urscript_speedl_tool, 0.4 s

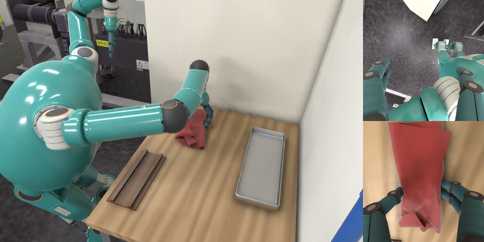R 70 678 898, 0 100 0, 99 0 -15, 69, tips 0 -45 145, 12 40 147, -12 41 147. L -312 484 1187, -10 99 -2, 14 -1 -99, 126, tips 0 75 145, 12 -74 147, -12 -74 147. Base. Camera 1583, 1 60 80, 100 -1 0

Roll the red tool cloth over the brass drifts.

speedl(in_tool([0.000, 0.000, 0.000, 0.00, 0.00, 0.00]), a=5) # right
rq_move(146) # right
set_thumb([0.000, 0.006, -0.003]) # right
set_index([0.000, -0.004, -0.002]) # right
set_middle([0.000, -0.004, -0.002]) # right
speedl(in_tool([0.000, 0.000, 0.000, 0.00, 0.00, 0.00]), a=5) # left
rq_move(0) # left
set_thumb([0.000, 0.000, 0.000]) # left
set_index([0.000, 0.000, 0.000]) # left
set_middle([0.000, 0.000, 0.000]) # left
set_base([0.000, 0.000, 0.000])
